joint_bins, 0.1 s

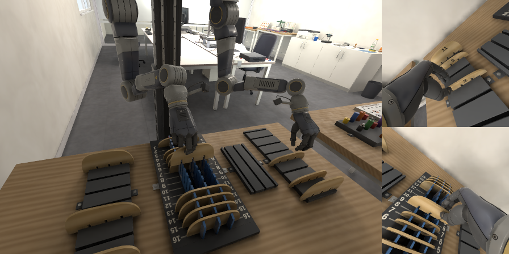R joints -15 11 -11 103 -14 -76 26, 484 -66 133, 6 3 -100, 100 -1 6, 1, tips 15 38 124, 24 54 125, 6 54 125, -10 42 56, -22 42 51. L joints 24 20 12 80 22 -67 -42, 522 398 72, 6 0 -100, -100 3 -6, 14, tips 15 -32 124, 24 -61 126, 7 -62 125, -10 -40 66, -22 -39 60. Torso joints 688. Base. Camera 877 -217 517, -76 30 -58, 33 94 6

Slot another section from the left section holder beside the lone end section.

128 125 128 124 127 136 131 1 128 128 128 128 128 128 128 128 128 128 128 128 128 128 128 127 128 128 125 128 132 127 38 128 128 128 128 128 128 128 128 128 128 128 128 128 128 128 128 128 128 128
